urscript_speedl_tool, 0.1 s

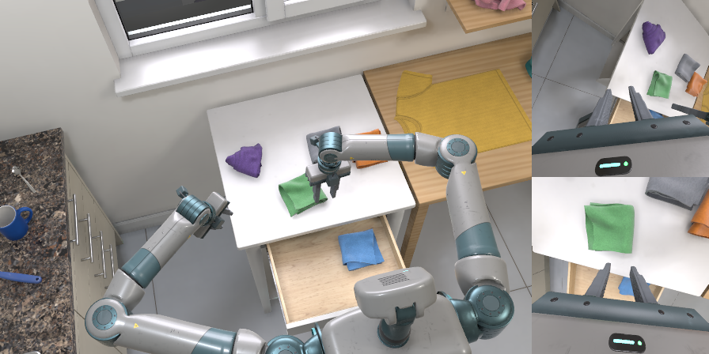R 53 1656 938, -7 100 -4, 94 8 32, 46. L -256 1575 826, 16 91 39, 64 -40 66, 40. Base. Camera 2536, -7 85 52, 100 8 0

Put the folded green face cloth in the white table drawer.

speedl(in_tool([0.134, 0.017, 0.032, 0.35, -0.02, -0.10]), a=5) # right
rq_move(164) # right
speedl(in_tool([0.000, 0.000, 0.000, 0.00, 0.00, 0.00]), a=5) # left
rq_move(176) # left
set_base([0.000, 0.000, 0.00])
